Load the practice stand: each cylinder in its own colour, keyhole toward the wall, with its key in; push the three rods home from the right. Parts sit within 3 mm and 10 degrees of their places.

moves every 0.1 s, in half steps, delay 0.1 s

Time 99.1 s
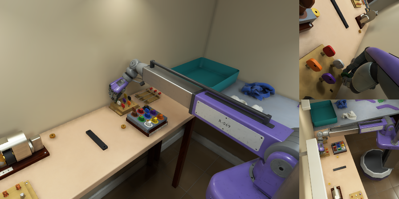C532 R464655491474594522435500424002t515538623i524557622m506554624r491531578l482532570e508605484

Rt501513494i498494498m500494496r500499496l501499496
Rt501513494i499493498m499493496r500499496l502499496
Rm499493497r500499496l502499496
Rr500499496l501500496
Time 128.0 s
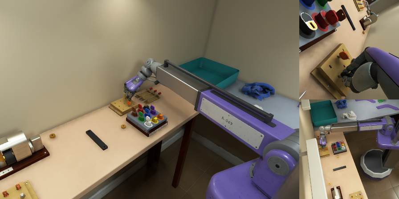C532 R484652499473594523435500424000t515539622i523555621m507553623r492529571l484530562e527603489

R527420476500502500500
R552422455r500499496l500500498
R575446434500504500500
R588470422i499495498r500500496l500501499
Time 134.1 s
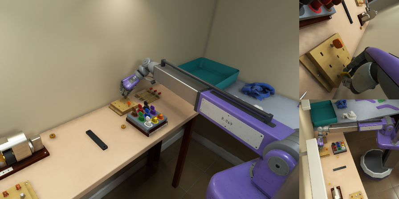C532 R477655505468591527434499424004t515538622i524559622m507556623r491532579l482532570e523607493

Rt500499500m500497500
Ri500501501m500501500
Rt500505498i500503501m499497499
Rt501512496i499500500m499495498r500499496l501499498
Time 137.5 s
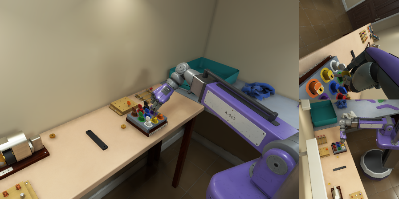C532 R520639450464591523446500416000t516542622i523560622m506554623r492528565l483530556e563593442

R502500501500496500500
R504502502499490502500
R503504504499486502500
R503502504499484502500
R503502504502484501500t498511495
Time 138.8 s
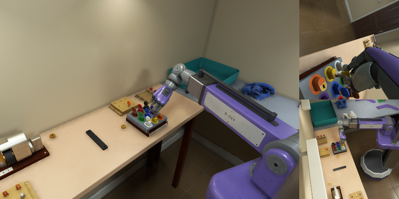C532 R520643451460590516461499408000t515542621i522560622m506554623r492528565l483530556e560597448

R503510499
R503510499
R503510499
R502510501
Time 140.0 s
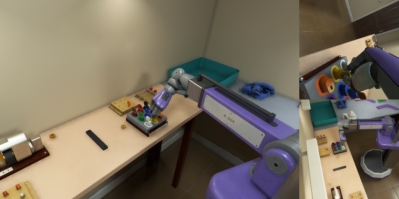C532 R520648451460590516461499408000t515541621i522560622m506554623r492528565l483530556e560601448

Rt500499500i500501500m500501500r499500500l500500499
Ri500502500r500500499l501500500
Rt500499500i500502500m500501500r500500499l501500500
R500496500t500499500m500501500r501500500l500500501
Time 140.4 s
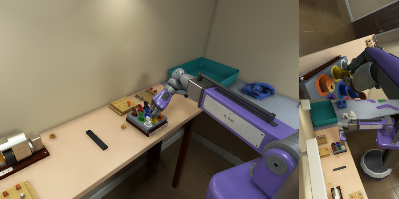C532 R520648451460590516461499408004t515540622i523562623m506556624r492528565l484530556e560601448

R498476504t500495500i500504500m500505500
R489460512500504500500i500503500
R455470541499512497500t500494500i500503500m500505499r499500503l500500504
R421496573498520495500i501502500m500504499r499499505l500500508
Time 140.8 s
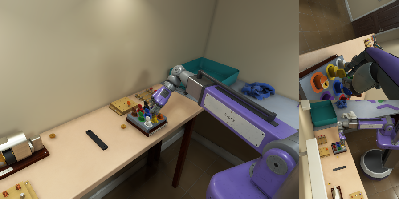C532 R516643454461591517458499409013t515535622i523565623m506561623r493528565l483530557e557597451

R399514593497524494500r499502508l500500506
R396520596497526494500r499501506l499502509
R399520593497526494500t500499500i500499500
R405520587498524495500r500501503l500501505
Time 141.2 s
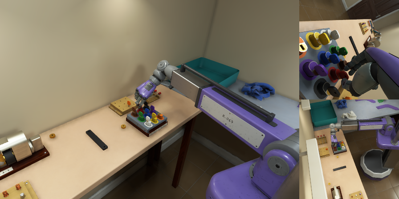C532 R496647473470593520443500418017t515533622i524566623m506563623r491529574l482531566e538599467

R423518570497520496500i500498500r500501502l500501504
R446512548498514499500i500497500r500501502
R475504525500508500500i500498500r500501502
R493500508
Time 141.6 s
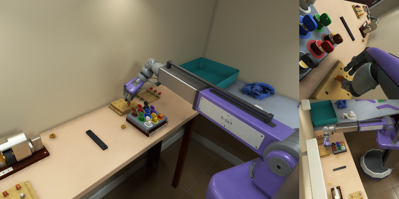C532 R484650485474594522435500424016t515532622i523563623m506563623r491531577l482532569e527601477

Rl500500501
hold
hold
R504508502t500503500i500499500m500497500
R505518503502502501500t500504500i500497500m500496500
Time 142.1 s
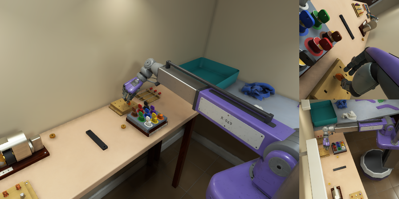C532 R484650485474594522435500424016t515532622i523563623m506563623r492531578l481532570e527602477

R505522503t500504500m500496500
R504518500t500504500m500496500
R504510500t500504500i500497499m500496500
Ri500496499m500496500
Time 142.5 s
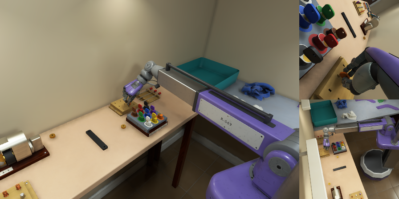C532 R484655485474594523434500425007t515537622i523560622m506558623r492531578l481532570e528605476

R503498499t500504500i500497499m500496500
Rt500504500i500501500m500495500
Rt500499500m500501500
Rm500501500
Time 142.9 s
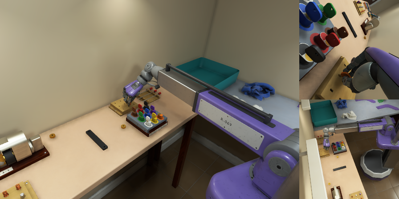C532 R484655485474594523434500425002t515539623i523558622m506555624r492531578l481532570e528605476

hold
Rt500501500i500504501m500499500
Rt501507498i500503501m500496499r500500499l501500500
Rt500502500i500504501m500498500r499500500l501500501
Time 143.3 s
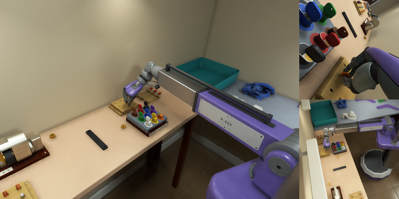C532 R484655485474594523434500425005t515538622i523561622m506556623r492531578l481532570e528605476

Ri500498500
Rt500499500i500496499
Ri500495499
Rm500499499r500500499
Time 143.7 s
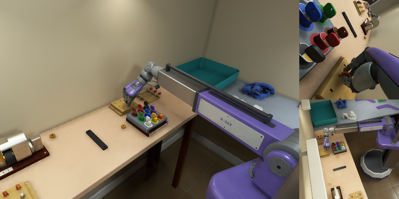C532 R484655485474594523434500425004t515539622i523559622m506556624r491531579l482532571e528605476

Ri501500500
Ri500499500
Ri500497500
Ri500499500
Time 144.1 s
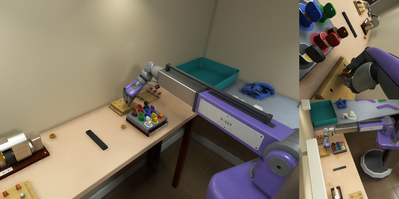C532 R484655485474594523434500425003t515539622i524558622m506556623r491531578l482532571e528605476

Ri500497499
Rt500503499i500499500m500498499
Rt501509497i499496499m500495498r500500497l501500498
Rt501514494i498494498m499492496r501499496l502499496
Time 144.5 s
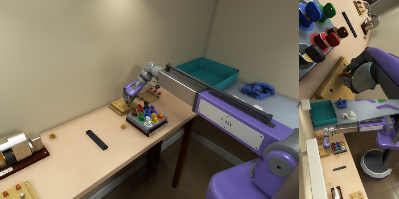C532 R484655485474594523434500425002t515539622i524557622m507555623r491531578l482532570e528605476

Rt501515494i498493498r501499496
Ri499493498r500499496l502499496
R503482499r500499496l502499496
R503458499i499493498r500499496
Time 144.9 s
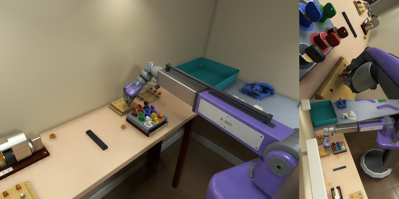C532 R484654485474594523434500425000t515540622i524555621m506554623r492530574l483530565e528605476

R511426492t502514494r500499496l501499496
R527398483r500499496l501500497
R555402466
R589440446r500499496l500500498
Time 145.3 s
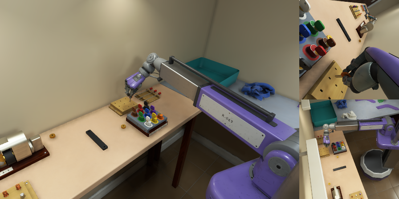C532 R489637482474594523434501425000t515540622i524555621m506554623r492529570l484530561e532590473

R611476430
R621496425500502500500r500499496l500501498
R620504426
R618508425498502499500
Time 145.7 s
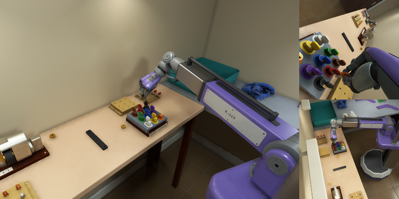C532 R512635468474594524434501425000t515540622i524555621m506554623r492528566l483530558e554588457

R601514436r500500497l500501499
R570520456
R540520476
R516510491
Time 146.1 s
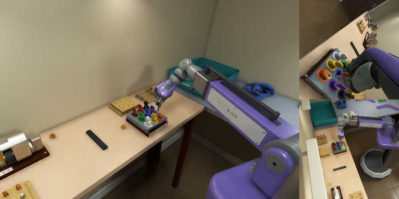C532 R527638458474594523433500426000t515540622i524555621m506554623r492528564l483531557e567592447

hold
Rr499501498
hold
R503500499
R503504499502498496500
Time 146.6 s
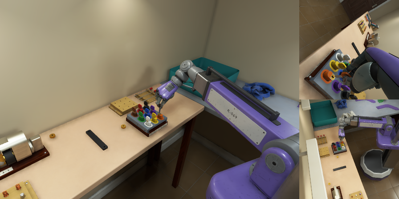C532 R527639458475594523433500426000t515540622i524555621m506554623r492528564l483531556e567592447

R500508500505496496500
R500510500505496496500
R503510499
R503510499
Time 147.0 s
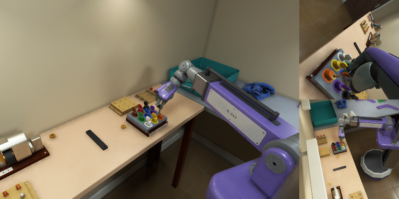C532 R527641458477594525435504424000t515540622i524555621m506554623r492528564l483531556e566593447

R503512499
R503512499
R503510499
R502508501
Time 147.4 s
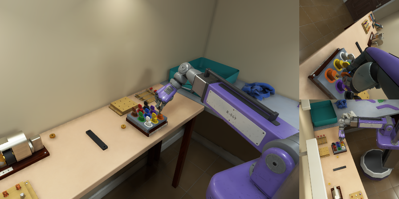C532 R527643458477594525435504424000t515540622i524555621m506554623r492528564l483531556e566595447

R502510501
R503512499
R501512498
R501510498
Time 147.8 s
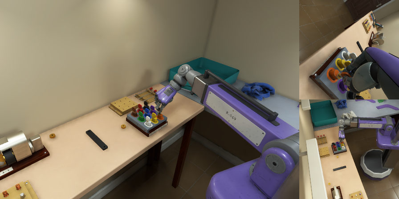C532 R527646458477594525435504424000t515540622i524555621m506554623r492528564l483531556e566597447

R503510499
R503510499
R502506501
hold
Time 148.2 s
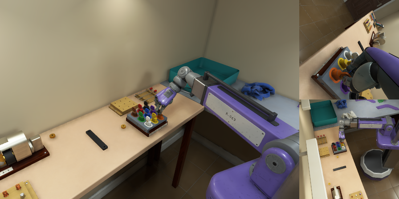C532 R527648458477594525435504424000t515540622i524555621m506554623r492528564l483531556e566599447

hold
R503500499t501513494i499494498m500494497
Rt500506498i499497499m500497499r500500499
Rt500499500i500501500m500501500r500500499
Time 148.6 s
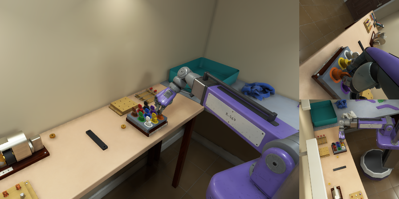C532 R527648458477594525435504424000t515540622i524555621m506555623r492528564l483531556e566599447

Rr499500500
Ri500501500m500501500r499500500
Rt500499500i500501500m500501500r500500499
R503490499t500498500i500502501m500502500r500500499
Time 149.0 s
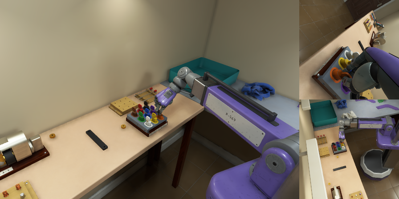C532 R527648458477594525435504424003t515538622i524557622m506556623r491528564l482531556e566599447

R503478499t500494500i500506502m500506500r500500502l500500502
R500454500m500506500r500501505l500500505
R500438500r500501506l500500507
R503454499r500502510l500501509
